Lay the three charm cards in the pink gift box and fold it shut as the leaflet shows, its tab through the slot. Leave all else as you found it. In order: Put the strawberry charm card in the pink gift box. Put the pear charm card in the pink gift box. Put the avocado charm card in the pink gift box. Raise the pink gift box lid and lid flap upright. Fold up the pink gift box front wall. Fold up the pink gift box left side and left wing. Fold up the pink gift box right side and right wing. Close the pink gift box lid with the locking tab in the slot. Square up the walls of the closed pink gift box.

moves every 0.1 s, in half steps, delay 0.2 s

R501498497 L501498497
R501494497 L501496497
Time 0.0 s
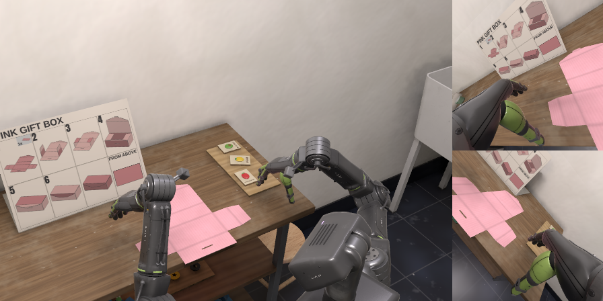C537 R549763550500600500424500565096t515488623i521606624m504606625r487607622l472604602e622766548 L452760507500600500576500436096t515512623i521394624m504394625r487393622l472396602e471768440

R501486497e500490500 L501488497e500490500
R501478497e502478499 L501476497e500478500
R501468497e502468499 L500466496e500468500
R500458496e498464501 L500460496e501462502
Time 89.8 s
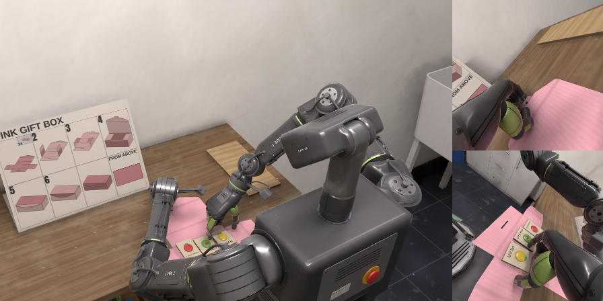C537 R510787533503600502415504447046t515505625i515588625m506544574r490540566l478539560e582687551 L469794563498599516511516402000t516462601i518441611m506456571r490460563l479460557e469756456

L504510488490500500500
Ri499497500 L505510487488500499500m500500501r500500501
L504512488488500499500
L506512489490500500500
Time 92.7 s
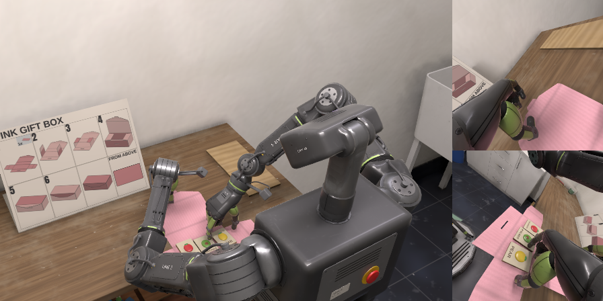C537 R510787533503600502415504447046t515505625i515588625m506544574r490540566l478539560e582687551 L469780561499600508511508401026t516481607i516425608m506456574r490459565l479460559e466751460

L498504496477500497500
L497508500467502497500
L496518505462502496500
L494522508467500497500
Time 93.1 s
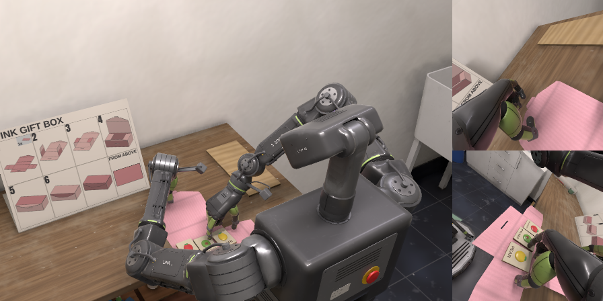C537 R510787533503600502415504447046t515505625i515588626m506544574r490540566l478539560e582687551 L469781560500600496512496401026t516482606i516425608m506456574r490459565l479460559e466749463

L497522508476500499500
L499520504486500499500
L499516502493500499500
Ri499497500 L498508499497500500500
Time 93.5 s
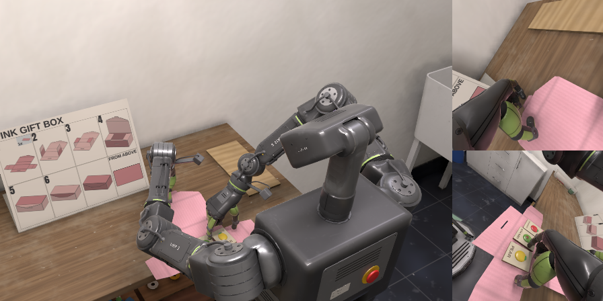C537 R510787533503600502415504447046t515505625i515588626m506544574r490540566l478539560e582687551 L468786561503597474510474404026t516482606i516425608m506456574r490459565l479460559e471740474

hold
hold
R504512501
Ri500497500
R504514501
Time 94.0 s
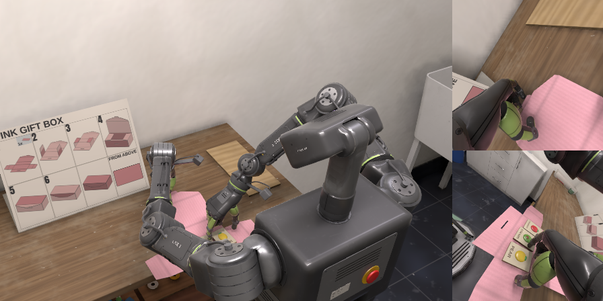C537 R510787533503600502415504447046t515505624i515588625m506544574r490540566l478539560e582687551 L468788561503596472511472405026t516482606i516425608m506456574r490459565l479460559e473739476

hold
L501500498
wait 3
Ri499496501 L504504501t501489500i501512500
L509510502
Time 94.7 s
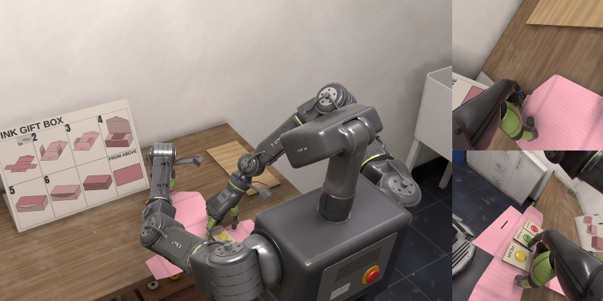C537 R510787533503600502415504447046t515505624i515588625m506544574r490540566l478539560e582687551 L468788561503596472511472405026t516482606i516425608m506456574r490459565l479460559e473739476

L506508499t501491500i501508500
Lt501496500i501504500
Lt500498500i500501500
Ri500496500 L501498498t499505499i500503499m500500499r500500499l500500499
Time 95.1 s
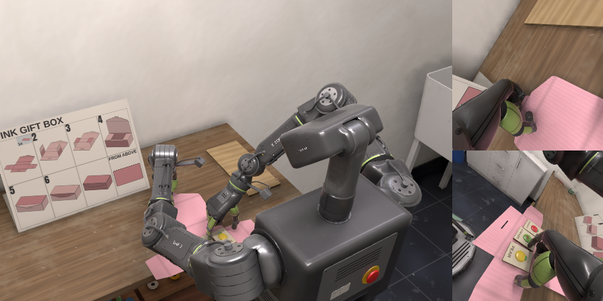C537 R510787533503600502415504447046t515505625i515588626m506544574r490540566l478539560e582687551 L469789561503596472511472405010t517471607i518436608m506456574r490459565l479460559e474739477

Lt499504499m500500498r500500498
Lm500500497l500500498
Lr500500498
Lt501496501i500499501m500500502r500501502l501500502
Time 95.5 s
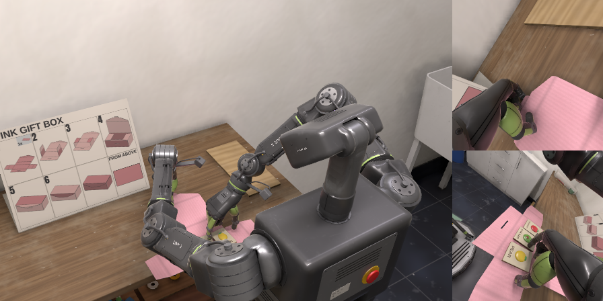C537 R510787533503600502415504447046t515505625i515588625m506544574r490540566l478539560e582687551 L469789561503596472511472405011t517474606i518439607m506456572r490459564l478460558e474740476

hold
Lt501496500
L498500499t500499499i500502499l500500499
L500504500503500500500i500502499m500500499r500499498l500500498
